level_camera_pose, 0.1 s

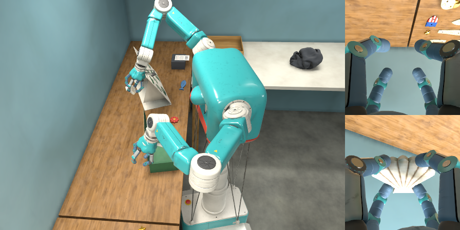R -256 933 1261, -42 91 -7, -39 -24 -89, 46, tips 0 -29 123, 30 0 123, 0 31 123, -30 0 123. L -171 936 765, -41 91 -6, 65 25 -72, 46, tips 0 29 123, 30 0 123, 0 -30 123, -30 0 123. Base. Camera 2102, -3 67 74, 100 4 0
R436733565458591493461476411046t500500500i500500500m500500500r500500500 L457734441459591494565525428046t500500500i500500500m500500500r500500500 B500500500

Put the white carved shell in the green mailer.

R437733565458591493462475411032t500515494i478500491m500478491r522500491 L458734441458591493565525428046t500499500m500500499 B452501493
